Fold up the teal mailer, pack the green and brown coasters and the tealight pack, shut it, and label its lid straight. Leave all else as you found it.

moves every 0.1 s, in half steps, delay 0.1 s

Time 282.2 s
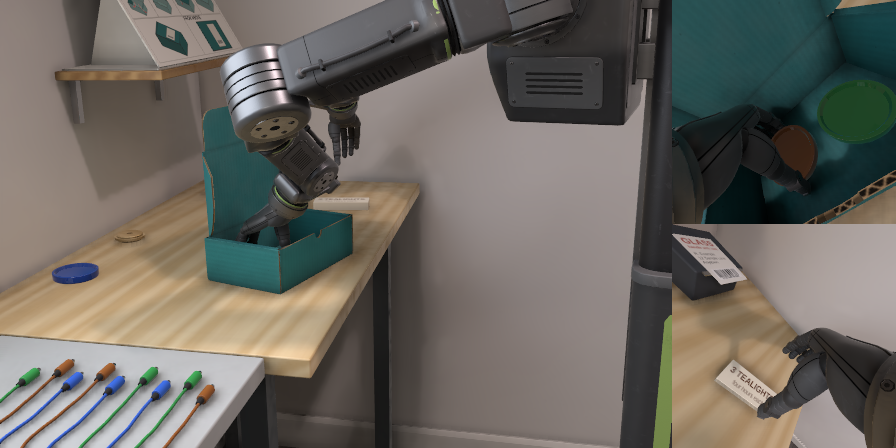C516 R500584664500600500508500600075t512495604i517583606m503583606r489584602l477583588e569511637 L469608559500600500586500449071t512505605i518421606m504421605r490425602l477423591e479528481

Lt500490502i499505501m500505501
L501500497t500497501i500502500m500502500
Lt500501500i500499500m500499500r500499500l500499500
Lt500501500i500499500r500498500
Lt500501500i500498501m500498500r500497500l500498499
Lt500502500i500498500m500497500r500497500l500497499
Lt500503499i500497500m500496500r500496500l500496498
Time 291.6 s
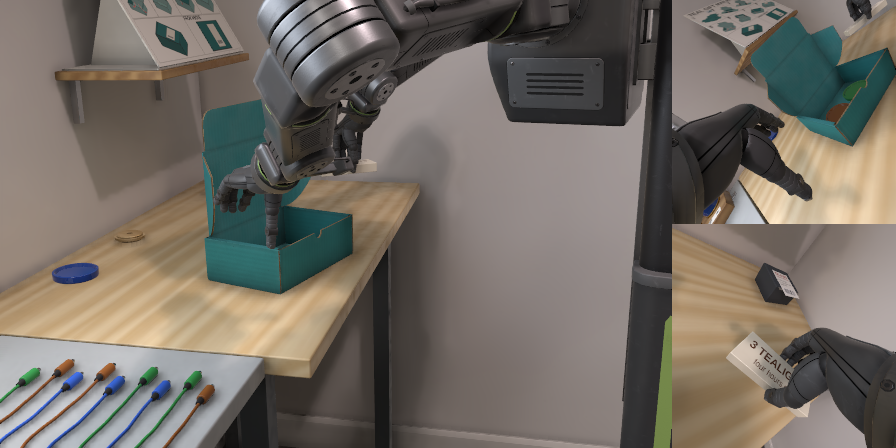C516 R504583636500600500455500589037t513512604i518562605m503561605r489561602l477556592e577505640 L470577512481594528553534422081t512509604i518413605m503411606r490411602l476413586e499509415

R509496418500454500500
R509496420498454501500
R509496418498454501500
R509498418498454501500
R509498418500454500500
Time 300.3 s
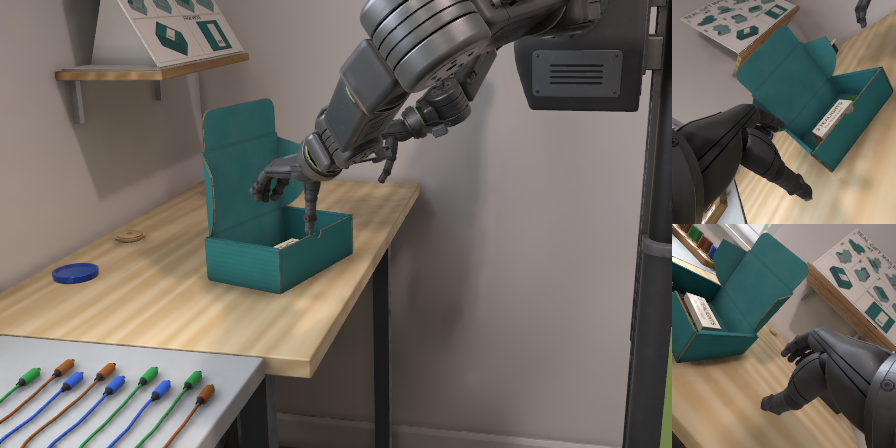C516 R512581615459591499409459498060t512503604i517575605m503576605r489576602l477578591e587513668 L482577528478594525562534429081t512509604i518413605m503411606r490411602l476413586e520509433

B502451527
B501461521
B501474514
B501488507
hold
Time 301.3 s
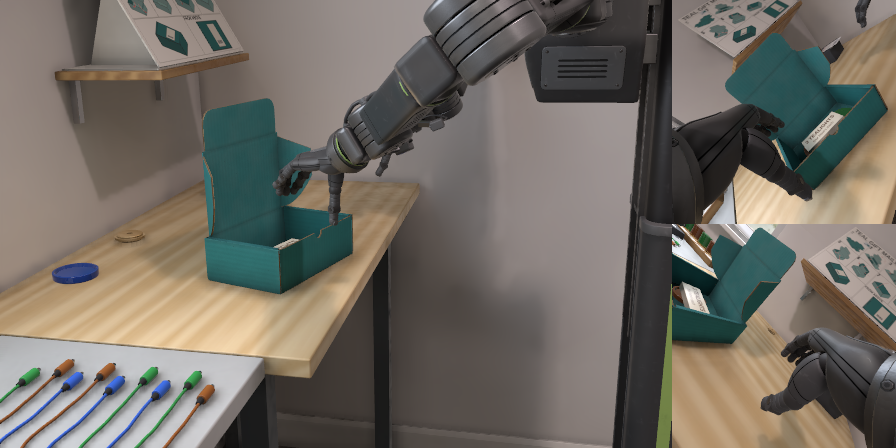C516 R511581627460591496409459491060t512503604i517575605m503576605r489576602l477578591e581513690 L489577538476594524568534434081t512509604i518413605m503411606r490411602l476413586e537509449

hold
hold
R497496466500506488500e464508487 L484472527505500505500t501505498i500494497m500495498r500495498l500495497
R494494432499512476500e423514469 L465446555509500509500t500511494i500488493m500489494r500490495l500490493
R493494406499514468500e390510453 L450428574512500512500t500515492i500484491m500485491r500486491l499486489
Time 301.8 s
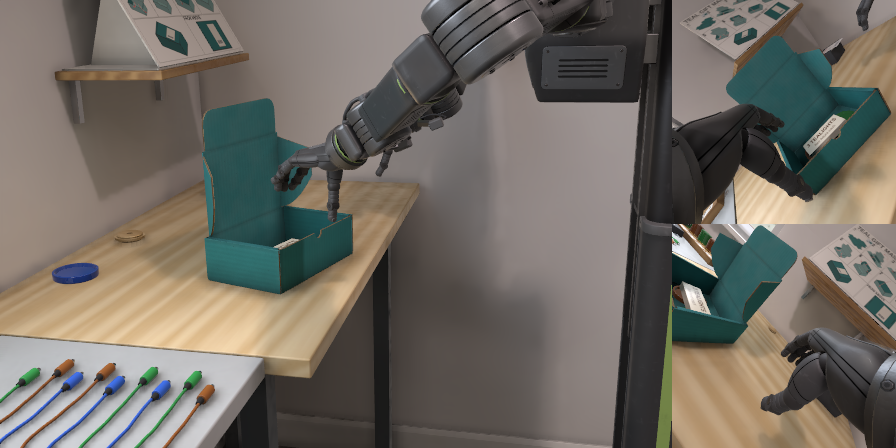C516 R511581624463593496408463493060t512503604i517575605m503576605r489576602l477578591e580513689 L487574541474593525567536435081t513511603i518411604m503409605r489409601l476411585e536509450

R492494400499514464500e378502435 L446424576512502512500t497516489i500483488m500486490r500482487l498487487
R494492400501514464500e374488421 L448422578514502514500t500512490i500487490m500488491r500487490l498492491
R494490402501516464500e381482414 L450422578514502514500i500492493
R496490402499516466500e387470401 L452422577514500514500l499497496
R494492404499516466500e396454396 L451422580512500514500
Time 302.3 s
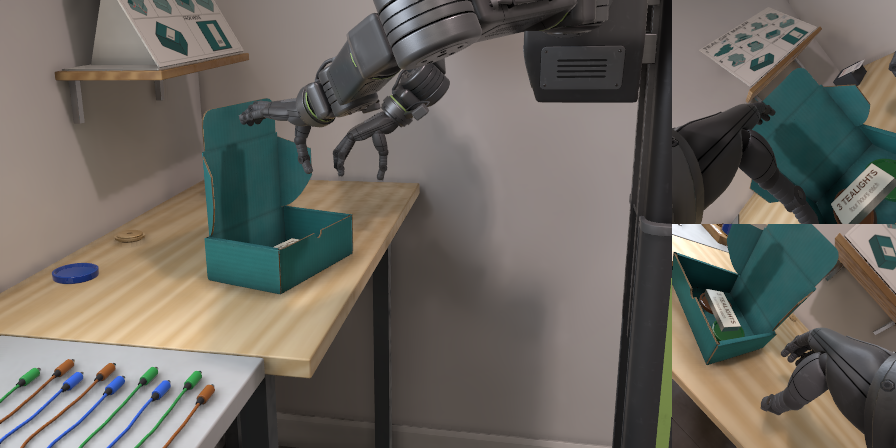C516 R510580602489599499401489505060t512503604i517575605m503576605r489576602l477578591e554513675 L475558558466588534562548438081t512530590i518391590m503390592r489389588l475398574e524507459

R491496410499514466500e410444394 L447426580512500512500l499497496
R487504423499514466500e427444397 L443438581510500511500m500500499
R473524441501510476500 L441474579507500507500l499497496
R462542459500506486500e467498436 L444510573
R469538480 L461522550
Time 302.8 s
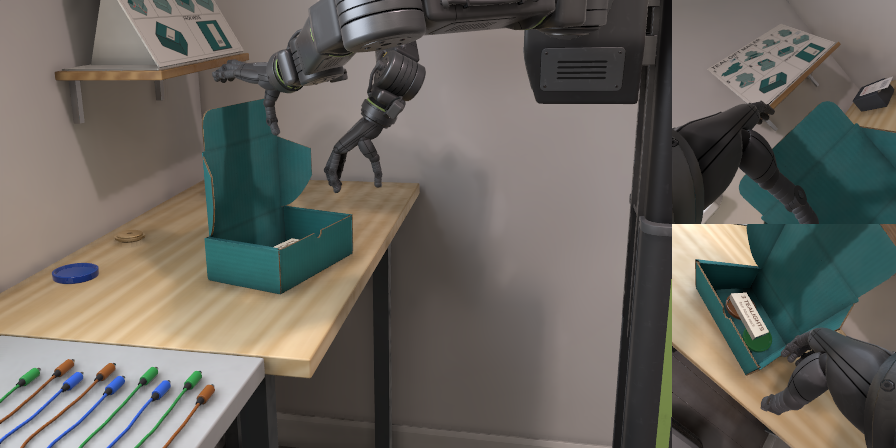C516 R506582585513599499402513515060t512503604i517575605m503576605r489576602l477578591e535504652 L462546576460582540559557442081t513531589i518390589m503390591r489389588l475397572e513504473

hold
hold
R504500499
hold
L500502502
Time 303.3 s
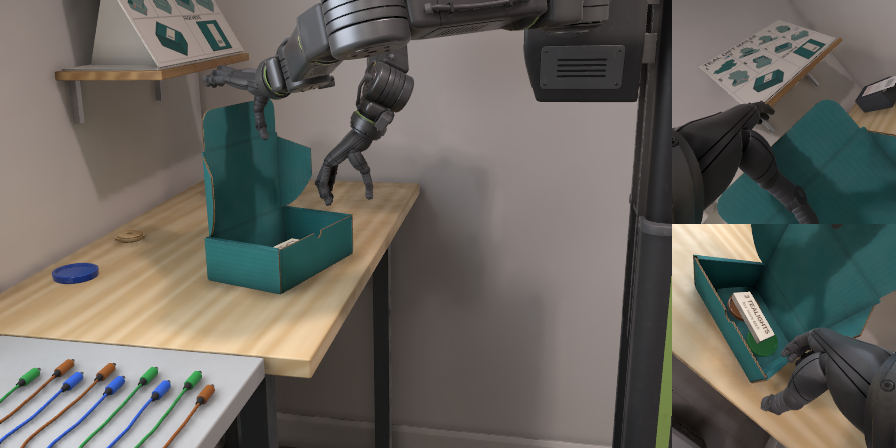C516 R503586583514599498402514515060t512503604i517575605m503576605r489576602l477578591e532505647 L458548581459582540558557442081t513531589i518390589m503390591r489389588l474396571e509506479

R500510502 L495510505
R500518502 L493518509
R502526500 L490524512
R502526500 L492526511
R502518500 L495522509500500502500
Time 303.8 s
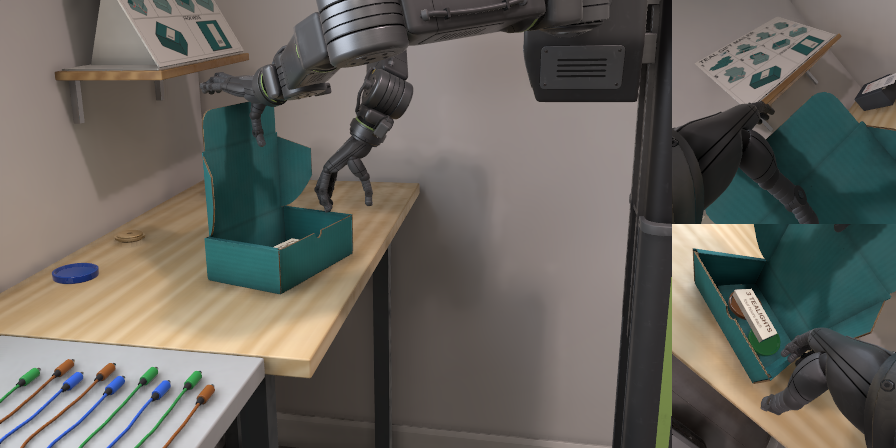C516 R503589583514599498402514515060t512503604i517575605m503576605r489576602l477578591e532507647 L456552582460582540558557442081t513531589i518390589m503390591r489389588l474396571e508508481

L503518504503500504500
L512512496505500505500
L519510489505500505500
Rm501502501 L524508486505500505500
Rm501502502 L528508486507500507500
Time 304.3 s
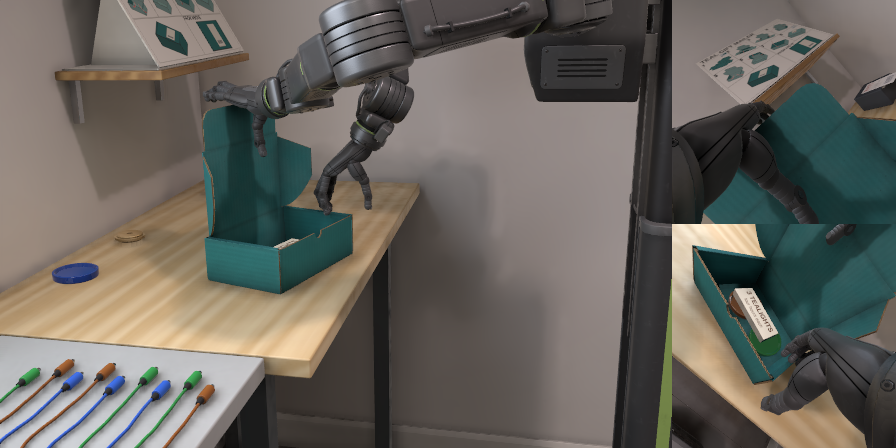C516 R503590583513599499402513515060t512503604i517575605m503574604r489576602l477578591e532508646 L457555582457580542557560444081t513531589i518390589m503390590r489389588l474396571e509514481

L530510486509500509500
Rm501503502 L532514485514500514500
L530522486519500520500e533570475
Rm501503502 L530532486526500525500e540584480
L523542491528500526500l500499499
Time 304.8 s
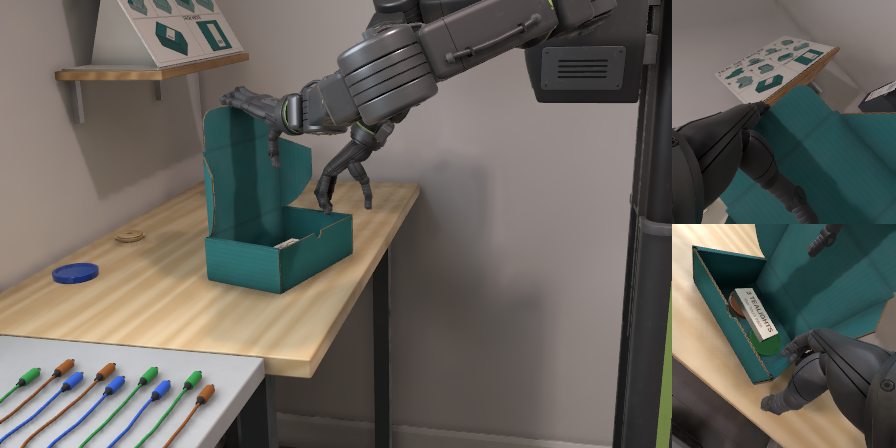C516 R503590583513599499402513515060t512503604i517575605m503575605r489576602l477578591e532509646 L464558578449570550550571450081t513531589i518390589m503390590r489389588l474395570e515523475

R504508501m501503502 L516552496528500528500l499500500
Rm501503502 L504562501528500524500l500501502
L493572507527500520500i500503503
L482574513525502517500i500505505
Rm501501501 L480558515520502513500i500504504l501504506
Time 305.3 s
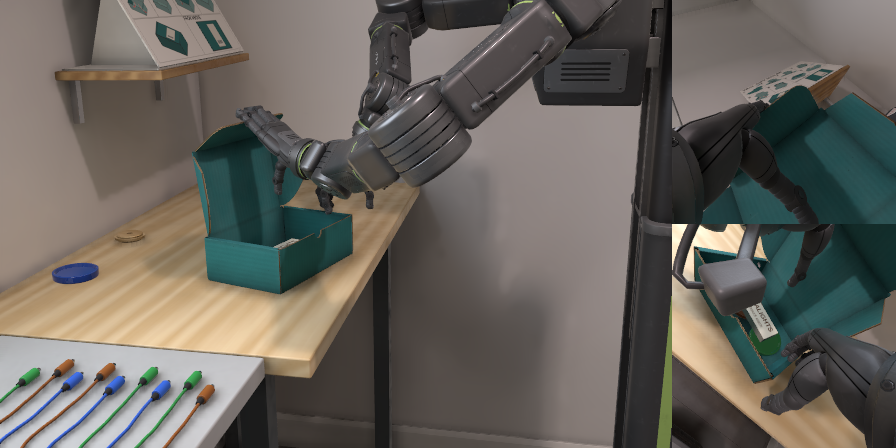C516 R503590583512599499402512515060t512503604i517575605m504576606r489576602l477578591e532509646 L465567578436546561532589467081t513531589i518388588m503390590r489389588l473392565e523542476

L488538512513502508500i500503503l501505507
Rm500504501 Ll501505506
Li500500499l501504505
Li500499498
L498502502500500498500l500503503
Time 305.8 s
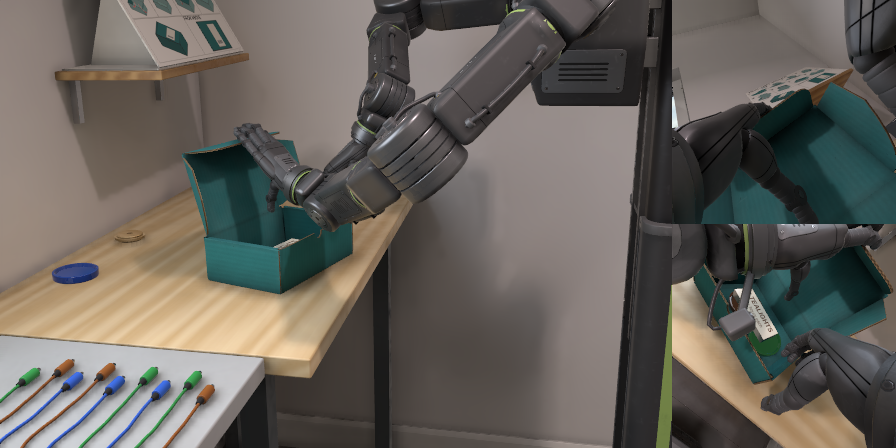C516 R503590583512599499402512515060t512503604i517575605m503575605r489576602l477578591e532509646 L463573580434538565527593473081t513531589i518391591m503390590r489389588l475396571e524548482

Li500499499l500502502
Rm500504502
L500502500
L507500495497500494500
L515500490494500489500
L523504489494500485500
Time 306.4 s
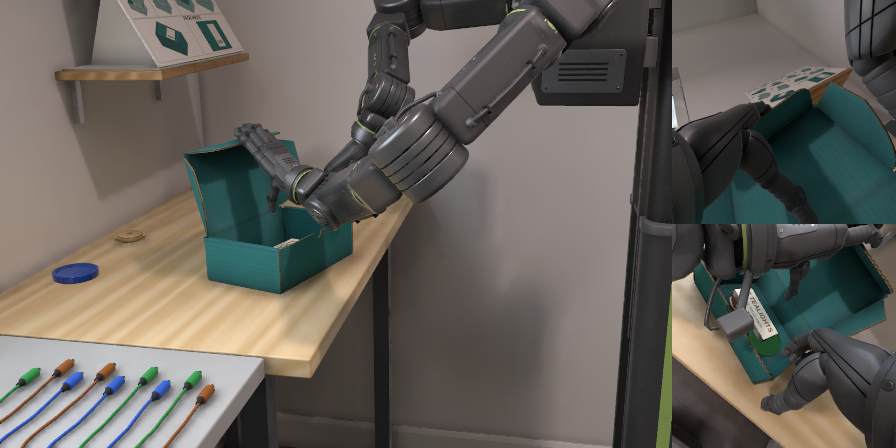C516 R503590583512599499402512515060t512503604i517575605m503575605r489576602l477578591e532509646 L464572579434540564528592472081t513531589i518390590m503390590r489389588l475397572e524548481

L522508487494500485500l499500501
L523512489494502487500
Rm501505501 L521516489492502487500
L521518489492502487500l499500500
L521518489492500487500
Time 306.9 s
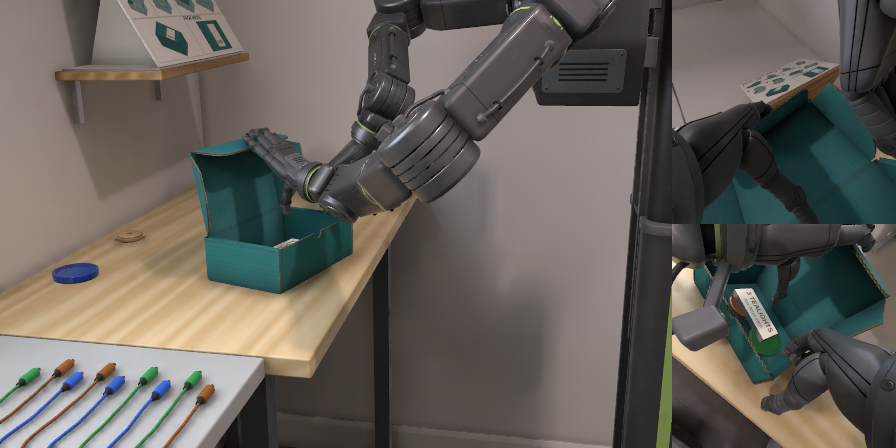C516 R503590583512599499402512515060t512503604i517575605m503575605r489576602l477578591e532509646 L469575576439549562537587467081t513531589i518390590m503390590r489389588l474395571e526546476

L521518489494500485500
L521518489494500485500l499500499
L519522489492500487500m500502502
L517524492492500489500
L511520494495502491500i499502502m499504504r500503502l500498498
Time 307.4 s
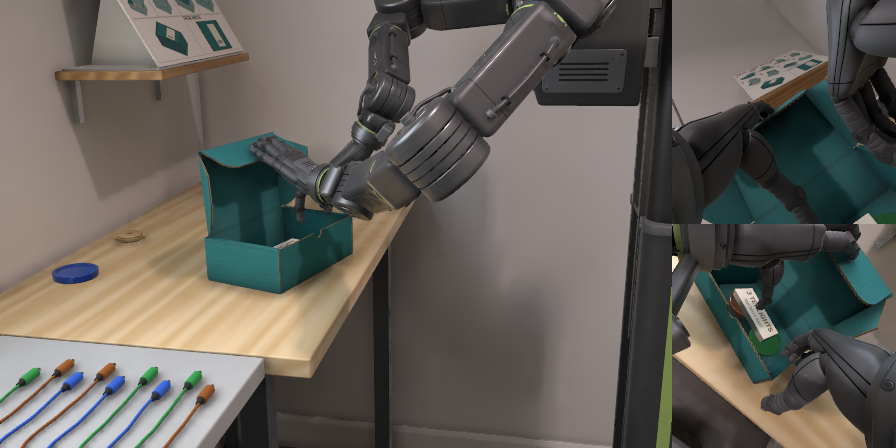C516 R503590583512599499402512515060t512503604i517575605m504576605r489576602l477578591e532509646 L474578573443558559544582463081t513531589i518389588m504386588r490387586l474396572e528545472

Rm500505501 Lm499506504r500504503
hold
Lm500508505r500505504
hold
Lm500509505r499505504
